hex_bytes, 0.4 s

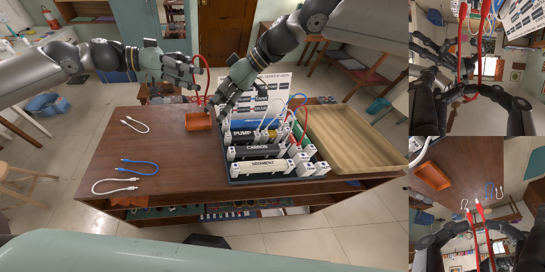R 39 303 409, -63 78 5, -20 -10 -97, 25, tips 0 -22 129, 23 103 129, 0 20 130, -23 103 129. L -31 210 436, 98 17 13, -14 1 99, 0, tips 0 12 129, 23 -77 145, 0 -5 131, -23 -78 145. Base. Head 6 50. Camera 1475, 0 77 63, 100 0 0

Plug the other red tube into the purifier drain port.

7F48508EA6AA8D355ACE78008008008008008008008008008008008008018007FC800800800FFF800800800800800800800800800800800800800800800800800
